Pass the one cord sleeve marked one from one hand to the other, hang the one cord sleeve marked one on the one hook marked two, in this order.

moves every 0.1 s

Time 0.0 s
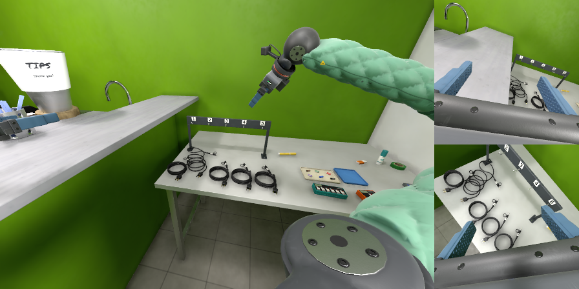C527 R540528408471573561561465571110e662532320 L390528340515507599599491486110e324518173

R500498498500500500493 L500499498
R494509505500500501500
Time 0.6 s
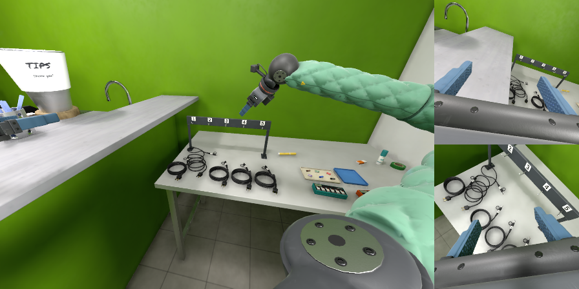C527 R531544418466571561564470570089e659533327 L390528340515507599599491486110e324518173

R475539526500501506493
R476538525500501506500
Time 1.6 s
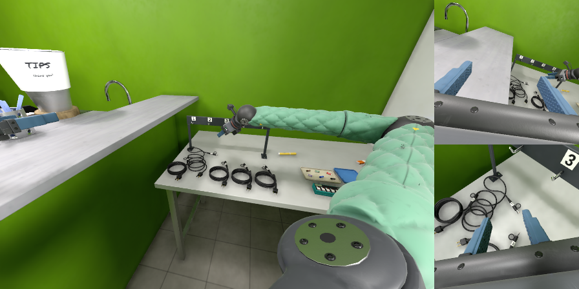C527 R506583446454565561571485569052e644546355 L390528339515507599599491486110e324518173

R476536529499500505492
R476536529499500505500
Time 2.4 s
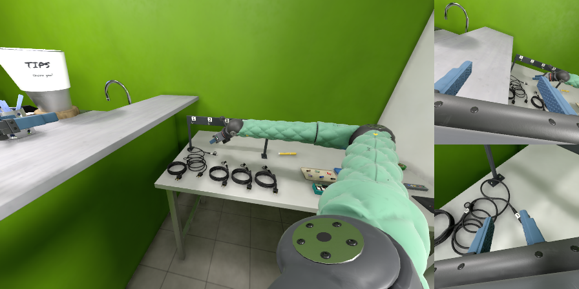C527 R494602462449562559571492570044e633557368 L390528339515507599599491486110e324518172

hold
hold
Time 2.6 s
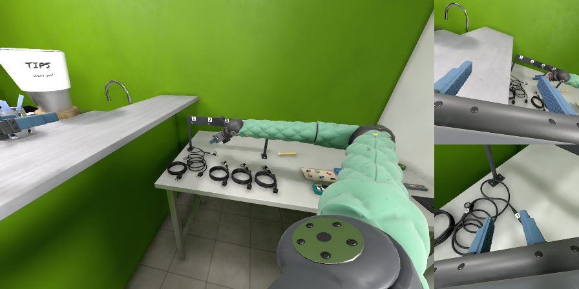C527 R494602462449562559571492570044e633557368 L390528339515507599599491486110e324518172

R500497499
L500499498
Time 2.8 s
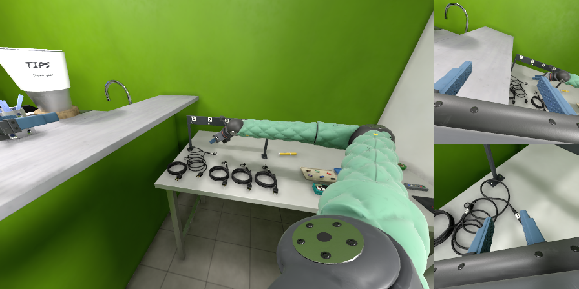C527 R494602462449562559571492570044e633557368 L390528339515507599599491486110e324518172

R501496498
hold
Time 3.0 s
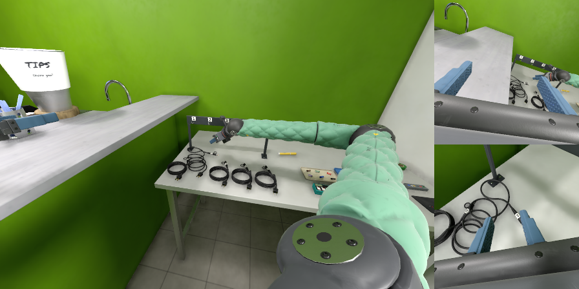C527 R495601462449562559571492570044e633557368 L390528339515507599599491486110e324518172

hold
R493517506499500502494
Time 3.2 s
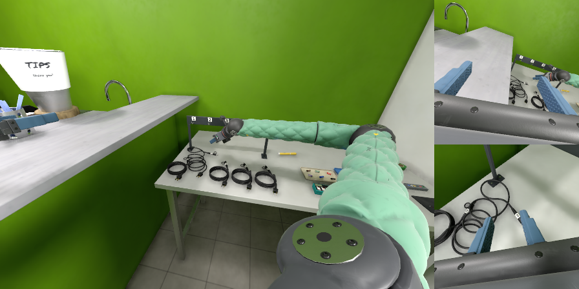C527 R495602462449562559571492570044e633557368 L390528339515507599599491486110e324518172

R487536513499499503488
R484547517498499504500 L500499499
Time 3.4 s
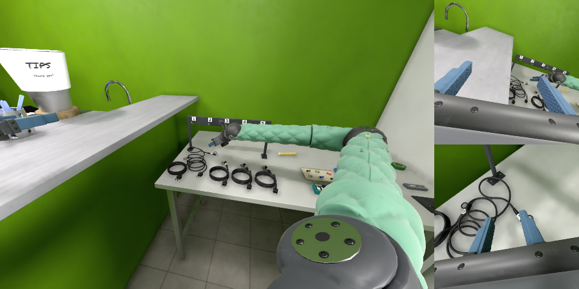C527 R491611466447562558571495570033e630560370 L390528339515507599599491486110e324518173

R486543516498499504486
R490533516499499504500
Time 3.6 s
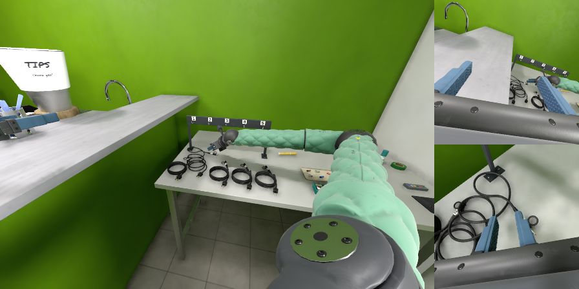C527 R489620469445561556571499571029e627564373 L390528339515507599599491486110e324518172

R494524517
R497516520500500501500
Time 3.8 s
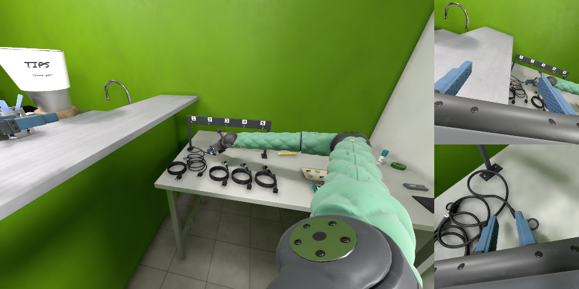C527 R488625473444560556570499571029e624566375 L390528339515507599599491486110e324518172

R499512521
R500506514 L500499499
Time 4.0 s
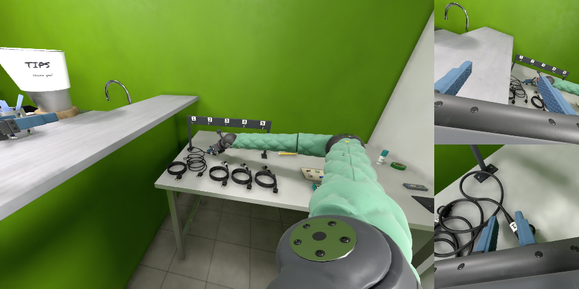C527 R487627477443560556570500571029e622569377 L390528339515507599599491486110e324518172

R501501505
hold
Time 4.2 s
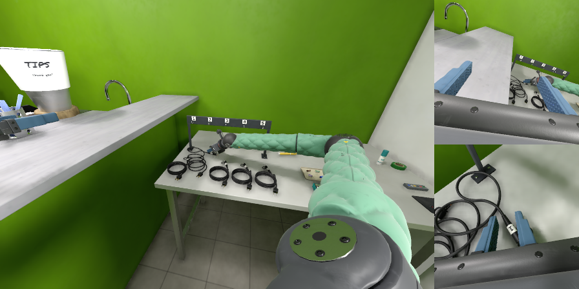C527 R488628479444561556571500571029e621570377 L391528339515507599599491486110e325518172

hold
hold
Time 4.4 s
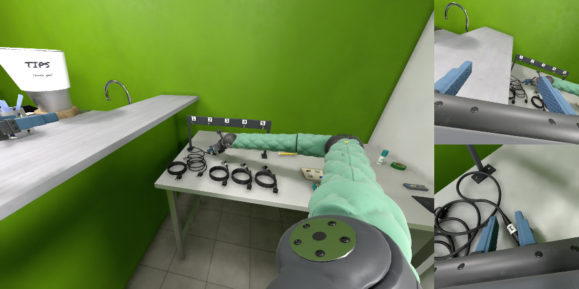C527 R488628479444560556571500571029e621570377 L391528339515507599599491486110e324518172

hold
hold
R499498498
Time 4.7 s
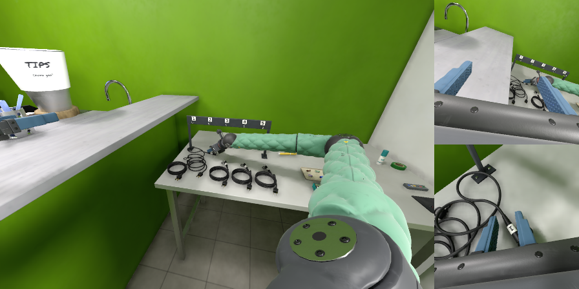C527 R488628479444561556571500571029e621570377 L390528339515507599599491486110e324518172

hold
hold
hold
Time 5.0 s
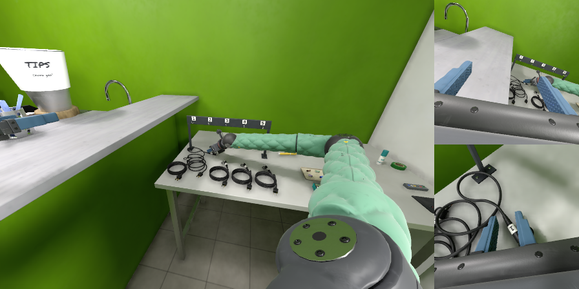C527 R487628478444561556571500571029e621570377 L391528339515507599599491486110e324518172

R501499499
R501501499500501501500
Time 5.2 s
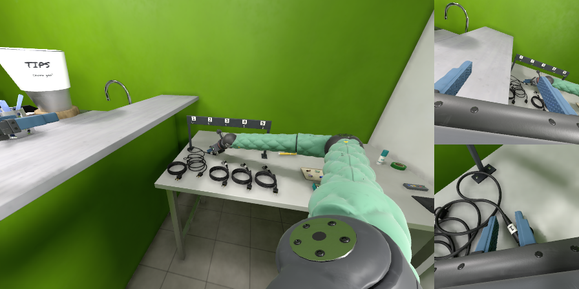C527 R487628478444560556571500571029e621570377 L391528339515507599599491486110e324518172

R501503500
R501503500501501500500
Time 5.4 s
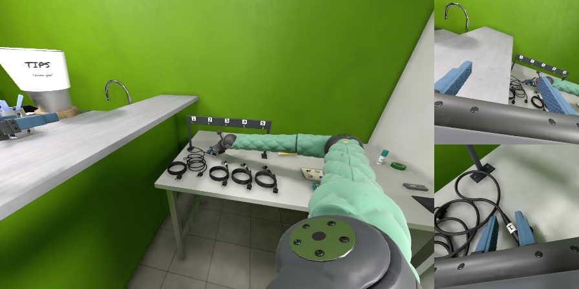C527 R488629479444560557571501570029e621570377 L391528339515507599599491486110e324518172

R501503500501501500500
R500503499
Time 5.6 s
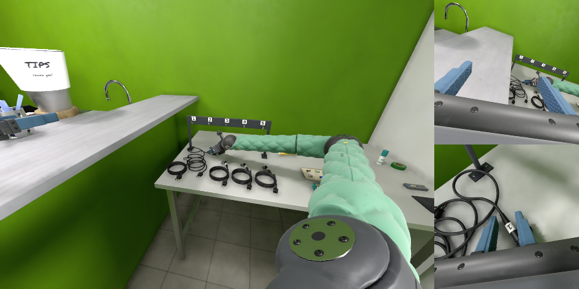C527 R488630479444560557572500570029e621570377 L391528339515507599599491486110e324518172

R500503499500501500500
R500503498e495501504
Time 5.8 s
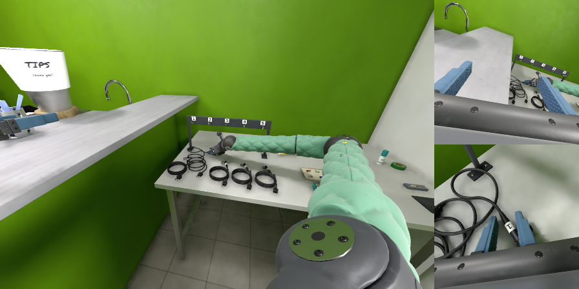C527 R488631479445560558572500569029e621571377 L391528339515507599599491486110e324518172

R500503498e494503504
R500501499e494504504
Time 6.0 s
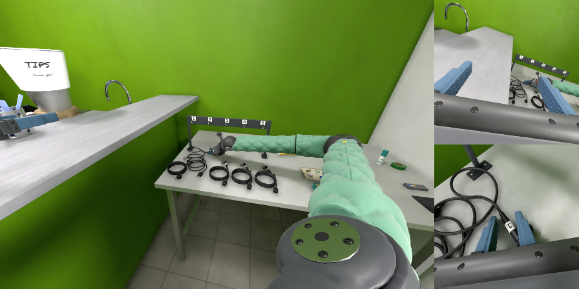C527 R488632479445560558572500569029e621570378 L391528339515507599599491486110e325518172

R501504498
R501503499
